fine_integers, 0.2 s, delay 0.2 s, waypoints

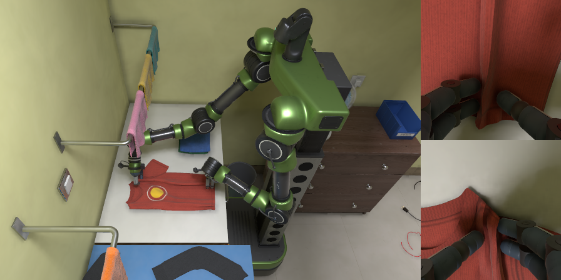R 651 4 798, 0 0 -100, 0 -100 0, 15, tips 0 -16 145, 12 15 147, -12 17 146. L 283 13 798, -1 0 -100, 0 -100 0, 16, tips 0 15 146, 12 -19 146, -12 -18 147. Base. Camera 355 887 2075, -5 -68 -73, -100 2 5
65065,383,79801,-31372,-29,36,1452,0,-1588,14546,1152,1484,14672,-1152,1664,14625,28267,1279,79792,31413,38,-97,1606,0,1465,14559,1151,-1886,14637,-1152,-1816,14658,0,0,0

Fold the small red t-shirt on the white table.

64886,585,79407,-31373,-20,-72,586,0,-1088,14546,1152,984,14672,-1152,1262,14625,28278,1663,79542,31382,43,-4,656,0,921,14560,1152,-1439,14637,-1152,-1320,14653,-2,-1,0
